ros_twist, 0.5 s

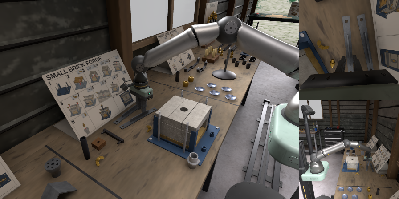R 678 224 51, 0 0 -100, 97 -23 0, 23. Base. Camera 246 837 556, 45 -72 -52, -85 -53 0

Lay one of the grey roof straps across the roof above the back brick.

twist: {linear: {x: 0.002, y: 0.000, z: -0.051}, angular: {x: -0.01, y: 0.01, z: -0.02}}
gripper: {position: 0.023}
cmd_vel: {linear: {x: 0.000, y: 0.000}, angular: {z: 0.000}}
